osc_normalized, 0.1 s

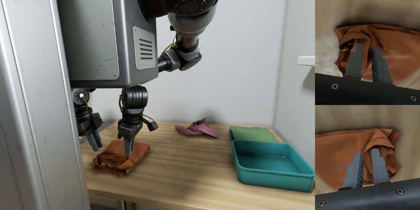R 252 -15 76, 10 22 -97, -100 1 -9, 15. L 252 120 77, 10 -22 -97, 100 1 9, 16. Base. Camera -300 -298 388, 93 28 -24, 28 -96 -5

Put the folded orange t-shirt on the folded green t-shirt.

[0.027, -0.002, 0.007, 0.010, 0.021, 0.006, 0.76, 0.025, 0.001, 0.007, -0.013, 0.024, -0.007, 0.74, 0.000, 0.000, 0.000]
